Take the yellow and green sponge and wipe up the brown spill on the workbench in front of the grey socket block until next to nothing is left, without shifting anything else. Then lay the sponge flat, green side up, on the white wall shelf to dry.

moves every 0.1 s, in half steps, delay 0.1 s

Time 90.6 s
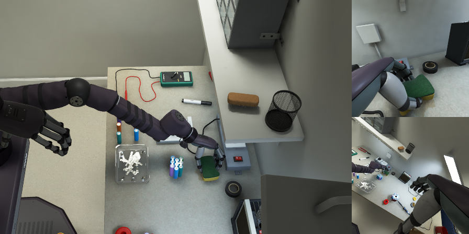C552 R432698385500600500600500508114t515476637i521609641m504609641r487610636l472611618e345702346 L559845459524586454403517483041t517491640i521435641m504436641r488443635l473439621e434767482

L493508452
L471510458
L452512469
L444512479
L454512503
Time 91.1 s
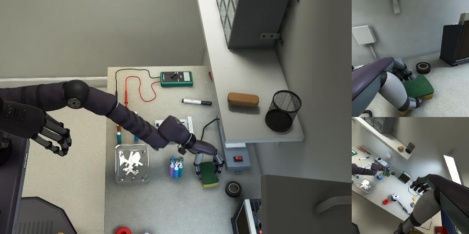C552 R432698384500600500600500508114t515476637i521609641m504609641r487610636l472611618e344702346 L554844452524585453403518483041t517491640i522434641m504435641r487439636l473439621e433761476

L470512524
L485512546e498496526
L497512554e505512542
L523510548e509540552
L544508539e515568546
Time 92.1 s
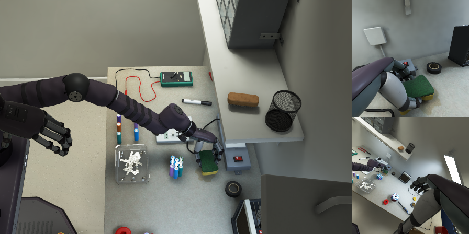C552 R432698384500600500600500508114t515476637i521609641m504609641r487610636l472611618e344702346 L555838467524586454403517483041t517491640i521434641m504435641r487440637l473439621e432759486

hold
L490492512
hold
hold
hold
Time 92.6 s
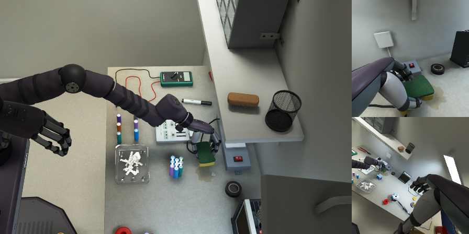C552 R432698384500600500600500508114t515476637i521609641m504609641r487610636l472611618e344702346 L553836471523585454403517483041t517491640i521434641m504435641r487440637l473439621e430755489

R496496500 L496494500
R498482500e502484500 L496482500e500486500
R498466500e502466500 L498464500e500468500
R496452502e500452500 L498450500e502456500
R496452500e500450500 L498450500e502454500
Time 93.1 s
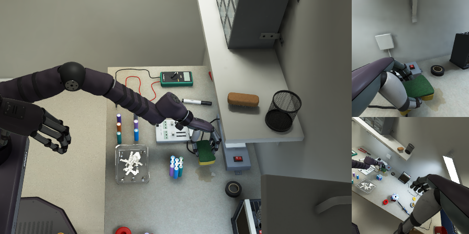C552 R432694384500600500600500508114t515476637i521609641m504609641r487610636l472611618e345698346 L553831471523585454403517483041t517491640i521434641m504435641r487440637l473439621e430751489

R496462500e500462500 L496464500e502466500
hold
L498492500
hold
hold
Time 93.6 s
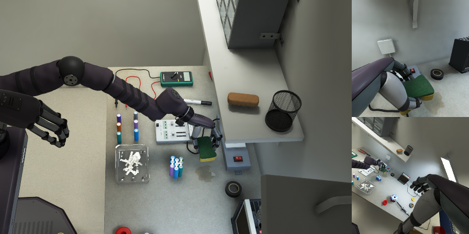C552 R432689384500600500600500508114t515476637i521609641m504609641r487610636l472611618e344693346 L553827471523585454403517483041t517491640i521434641m504435641r487440637l473439621e430746489

hold
L484474500498496498500
L470450502498492494500
L452420501498488492500e460400470
L436400501500486492500e447382447
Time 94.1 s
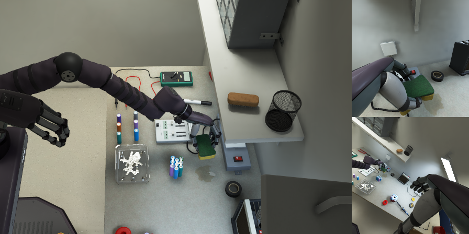C552 R432689384500600500600500508114t515476637i521609641m504609641r487610636l472611618e344693346 L550820472527584453404520479041t517491640i521434641m504435641r487440637l473439621e427738488

L426386503500482490500
L424378507498480490500
L426372509498480490500
L432368509498480490500
L440364509498482490500
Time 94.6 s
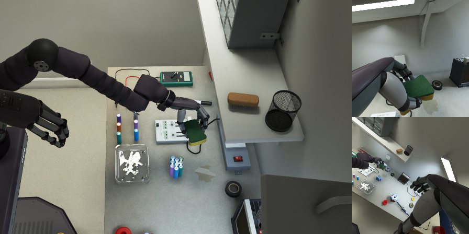C552 R432689384500600500600500508114t515476637i521609641m504609641r487610636l472611618e344693346 L537796473539581457410526466041t517491640i521434641m504435641r487440637l473439621e412714475

L448362509498482490500
L458360511498482490500
L466358510498482490500
L476356510498482490500
L484354510498482490500
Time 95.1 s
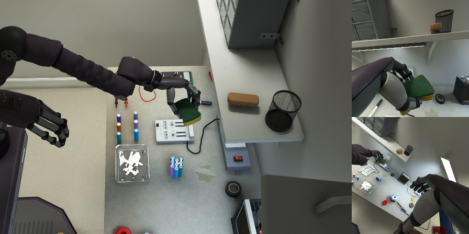C552 R432689384500600500600500508114t515476637i521609641m504609641r487610636l472611618e345693346 L529768475551577461417532455041t517491640i521434641m504435641r487440637l473439621e395701470

L490354512498484490500
L492354512500484490500
L494354514500484490500
L498354512498484490500
L516362514498484490500
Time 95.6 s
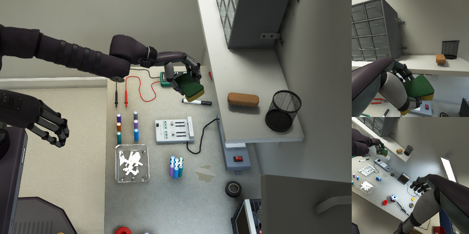C552 R432689384500600500600500508114t515476637i521609641m504609641r487610636l472611618e345693346 L529739478560573467425537445041t517491640i521434641m504435641r487440637l473439621e386696466

L542376517498484490500e522512496
L578412519500486492500
L608450521500490494500
L626484520500494494500
L632506520498496496500
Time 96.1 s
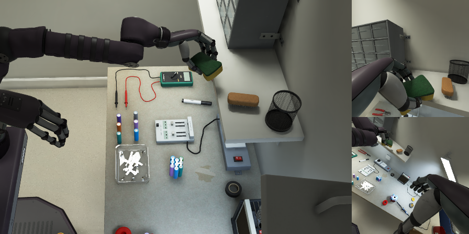C552 R432689384500600500600500508114t515476637i521609641m504609641r487610636l472611618e344693346 L545722481566570472432540439041t517491640i522434641m504435641r487440637l473439621e399703468

L620518521498496496500
L600526519
L572534517
L548542511
L530546508
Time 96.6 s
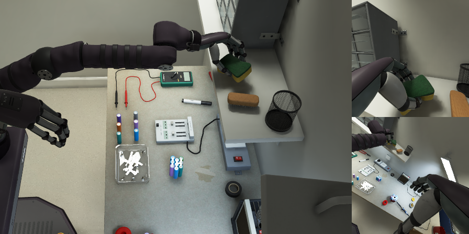C552 R432689384500600500600500508114t515476637i521609641m504609641r487610636l472611618e344693346 L565727484567569472433540438041t517491640i521434641m504435641r487440637l473439621e421725473

L518544504
L508532502
L502516502500498498500
hold
hold
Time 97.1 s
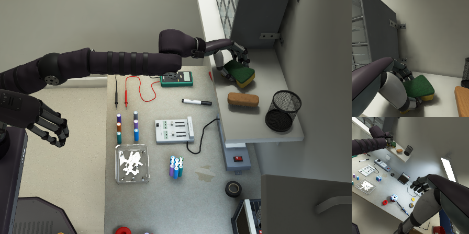C552 R432689384500600500600500508114t515476637i521609641m504609641r487610636l472611618e344693346 L568733485568568473434541437041t517491640i522434641m504435641r487440637l473439621e422728472

hold
hold
Lt498498500i499500500m500499500r500499500l500498500
Lt498505500i500491501m500490500r500487501l500487501
L498502500t498512500i500481500m500480500r500477500l500479501
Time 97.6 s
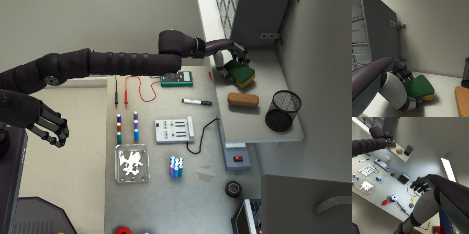C552 R432689384500600500600500508114t515476637i521609641m504609641r487610636l472611618e344693346 L568733485568568473434541437046t517492640i521430641m504431641r487435637l473434622e422728472

Lt498512500i500480499m500479499r501475499l500475499
Lt497514500i500484499m500485499r501482498l500482498
Lt496514498i500494499m500494499r500492499
Lt495514498i500499500m500499500
Lt494513498m500501500l500499500
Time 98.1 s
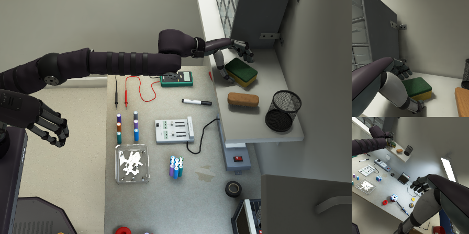C552 R432689384500600500600500508114t515476637i521609641m504609641r487610636l472611618e344693346 L568732485568568473434541437077t519501640i521410640m504410640r488409636l473408621e422728472

L496496502t493512498i500501500
L490474504t493513498
L476448508t492512498
L456422513
L430412509t501496501
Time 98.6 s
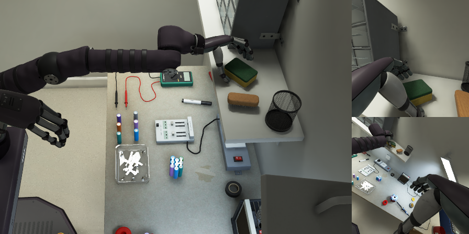C552 R433689384500600500600500508114t515476637i521609641m504609641r487610636l472611618e344693346 L565726486568568473434541437089t511515638i521410640m504410641r487409636l472407621e421725473

L404426505t504492501
L388444503t504492501
L382460505
L390468507
L408478505
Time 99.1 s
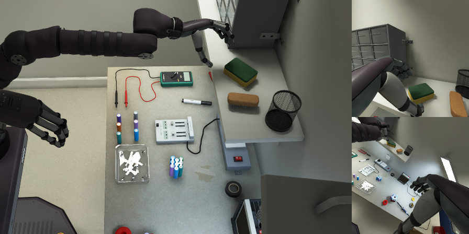C552 R432689384500600500600500508114t515476637i521609641m504609641r487610636l472611618e344693346 L545714486569568473434541437080t515506639i521411640m504410641r487409636l472407621e399703470

L432484503
L460492502
hold
hold
hold
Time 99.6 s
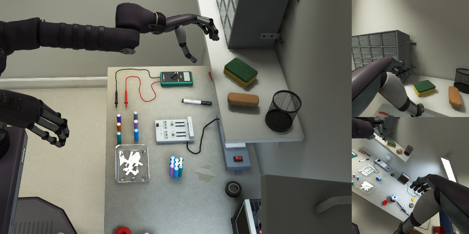C552 R433689384500600500600500508114t515476637i521609641m504609641r487610636l472611618e345693346 L536712487568568473434541437080t515506639i521411640m504410641r487409636l472407621e390698470

hold
hold
hold
L498498498
L496496496
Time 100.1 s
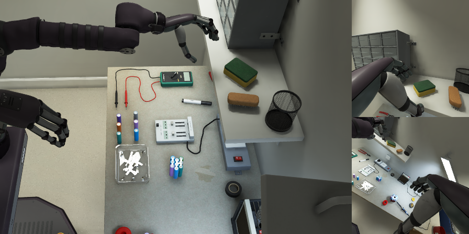C552 R432689384500600500600500508114t515476637i521609641m504609641r487610636l472611618e344693346 L536712487568568473434541437080t515506639i521411640m504410641r487409636l472407621e390698470

hold
hold
hold
hold
hold
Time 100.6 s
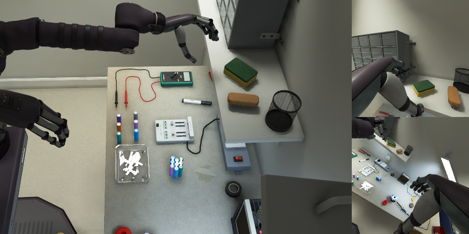C552 R432689384500600500600500508114t515476637i521609641m504609641r487610636l472611618e344693346 L536712487568568473434541437080t515506639i521411640m504410641r487409636l472407621e390698470

hold
hold
hold
hold
hold
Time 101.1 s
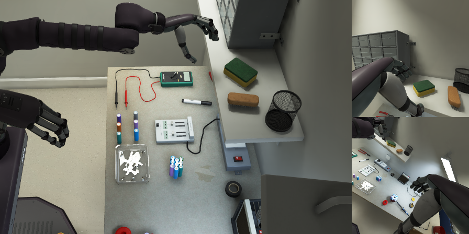C552 R432689384500600500600500508114t515476637i521609641m504609641r487610636l472611618e344693346 L536712487568568473434541437080t515506639i521411640m504410641r487409636l472407621e390698470

hold
hold
hold
hold
hold
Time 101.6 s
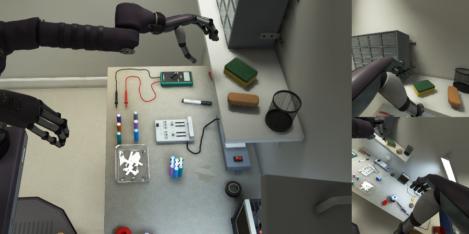C552 R432689384500600500600500508114t515476637i521609641m504609641r487610636l472611618e344693346 L536712487568568473434541437080t515506639i521411640m504410641r487409636l472407621e390698470

hold
hold
hold
hold
hold
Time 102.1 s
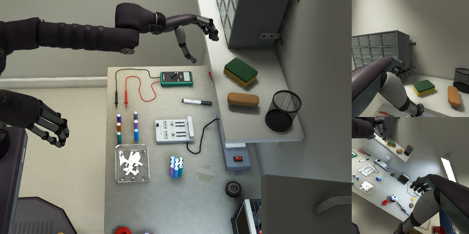C552 R432689384500600500600500508114t515476637i521609641m504609641r487610636l472611618e344693346 L536712487568568473434541437080t515506639i521411640m504410641r487409636l472407621e390698470

done
